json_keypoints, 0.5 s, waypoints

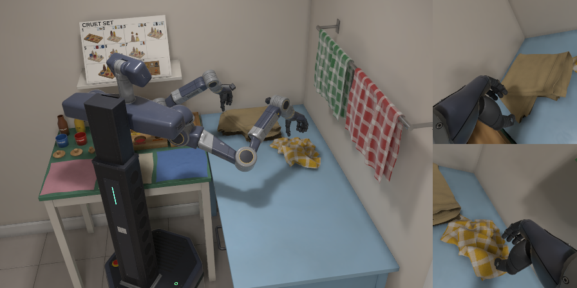R 470 -610 941, 2 -2 -100, 88 -48 2, 49, tips 15 15 124, 21 79 125, 4 78 126, -13 79 121, -28 81 110. L 539 -230 973, 2 -2 -100, -100 6 -2, 49, tips 15 -15 124, 21 -78 125, 4 -78 126, -13 -79 122, -28 -80 109. Base. Camera -1299 -1030 2117, 74 35 -57, 40 -92 -4
{"right": {"points": [467.7, -607.8, 1060.8, 439.5, -593.4, 940.1, 499.6, -626.3, 941.6], "thumb": [15.0, 14.9, 124.3], "index": [21.3, 78.6, 125.5], "middle": [4.3, 78.5, 125.6], "ring": [-13.0, 78.5, 121.3], "little": [-27.9, 80.6, 109.6]}, "left": {"points": [537.0, -228.4, 1092.5, 504.8, -228.2, 971.9, 573.2, -232.4, 973.1], "thumb": [14.7, -14.8, 124.5], "index": [20.9, -78.4, 125.2], "middle": [4.3, -78.4, 125.7], "ring": [-12.6, -78.6, 121.8], "little": [-28.0, -80.5, 109.3]}, "base": [0.0, 0.0, 0.000]}

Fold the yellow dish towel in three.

{"right": {"points": [442.8, -631.7, 1053.5, 413.8, -613.5, 933.5, 472.3, -649.4, 933.6], "thumb": [14.7, 14.6, 124.7], "little": [-27.8, 80.8, 109.5]}, "left": {"points": [535.2, -230.3, 1093.1, 500.8, -228.8, 973.2, 569.3, -233.2, 973.1], "thumb": [14.6, -14.5, 124.5], "index": [20.9, -78.5, 125.3], "middle": [4.3, -78.2, 124.9], "ring": [-12.2, -78.4, 121.4], "little": [-27.9, -80.5, 109.3]}, "base": [0.1, 0.0, 0.000]}
